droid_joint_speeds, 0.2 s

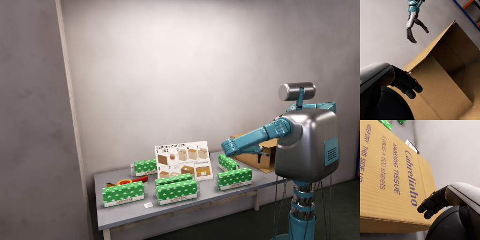R joints -26 95 28 100 110 -44 -41, 481 -442 1030, 18 -9 -98, 73 67 8, 80, tips 15 -1 124, 21 94 126, 4 94 125. L joints 66 57 -105 140 -12 -30 69, 320 44 924, 23 -41 -88, -44 77 -47, 80, tips 15 1 124, 21 -94 125, 4 -95 125. Torso joints 324. Base. Camera -745 1531 1607, 80 -57 -21, -59 -81 -5

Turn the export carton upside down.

[0.89, -0.10, -0.76, 0.11, -0.09, -0.06, 0.05, 0.16, 0.000, 0.000, 0.000, 0.000, 0.000, 0.000, 0.000, 0.000, 0.000, -1.12, 0.09, 1.23, 0.08, 0.84, 0.01, -1.24, 0.16, 0.000, 0.000, 0.000, 0.000, 0.000, 0.000, 0.000, 0.000, 0.000, -0.088, 0.000, 0.000, 0.00]
